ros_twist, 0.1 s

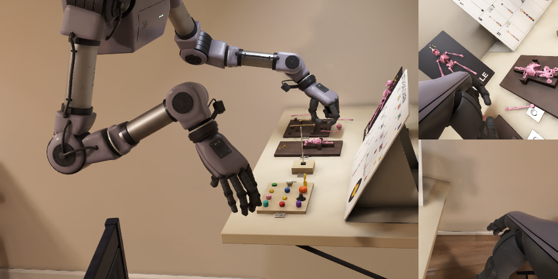R 326 -305 162, -8 23 -97, 84 -51 -19, 96, tips 15 -12 123, 26 105 124, 5 106 125, -16 106 122, -40 102 103. L 439 512 42, 7 3 -100, -93 37 -5, 11, tips 15 -25 109, 22 -60 110, 5 -43 74, -11 -40 66, -27 -37 59. Base. Camera 668 -1573 724, -27 91 -32, 96 25 -11

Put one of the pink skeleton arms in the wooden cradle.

right_twist: {linear: {x: 0.000, y: 0.000, z: 0.000}, angular: {x: 0.00, y: 0.00, z: 0.00}}
right_gripper: {position: 0.096}
right_thumb: {thumb_x: 0.000, thumb_y: 0.000, thumb_z: 0.000}
right_index: {index_x: 0.000, index_y: 0.000, index_z: 0.000}
right_middle: {middle_x: 0.000, middle_y: 0.000, middle_z: 0.000}
right_ring: {ring_x: 0.000, ring_y: 0.000, ring_z: 0.000}
right_little: {little_x: 0.000, little_y: 0.000, little_z: 0.000}
left_twist: {linear: {x: 0.020, y: -0.045, z: -0.073}, angular: {x: -0.15, y: -0.05, z: -0.06}}
left_gripper: {position: 0.007}
left_thumb: {thumb_x: 0.000, thumb_y: -0.010, thumb_z: 0.004}
left_index: {index_x: 0.000, index_y: 0.000, index_z: 0.000}
left_middle: {middle_x: 0.000, middle_y: 0.000, middle_z: 0.000}
left_ring: {ring_x: 0.000, ring_y: 0.000, ring_z: 0.000}
left_little: {little_x: 0.000, little_y: 0.000, little_z: 0.000}
cmd_vel: {linear: {x: 0.000, y: 0.000}, angular: {z: 0.00}}
